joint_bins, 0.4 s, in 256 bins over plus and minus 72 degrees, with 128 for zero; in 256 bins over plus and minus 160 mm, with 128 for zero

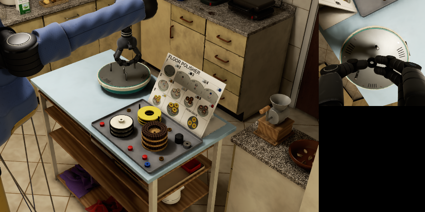R joints 96 23 -116 79 -68 10 13, 888 -144 163, -1 0 -100, -68 73 0, 15, tips 0 -21 159, 15 16 160, -15 16 160. Torso joints 889. Base. Camera -885 -1337 1393, 71 40 -58, 49 -87 1

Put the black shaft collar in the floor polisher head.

125 120 128 118 129 129 121 0 128 128 128 128 127 129 128 128 128 128 128 128 128
